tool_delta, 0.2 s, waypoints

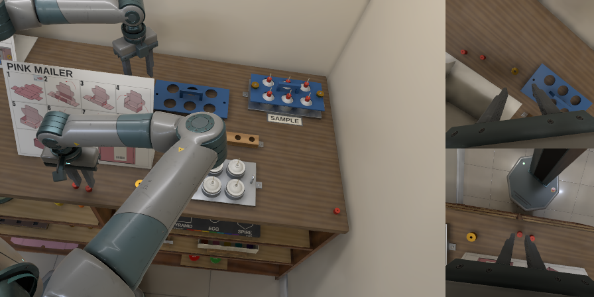R -304 893 430, 0 100 0, -100 0 6, 27. L -186 818 794, 0 100 0, 75 0 66, 67. Base. Camera 950, 10 84 54, 99 -12 0

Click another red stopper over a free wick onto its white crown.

R500499510500500500500 L500500500500500500500 B500500500
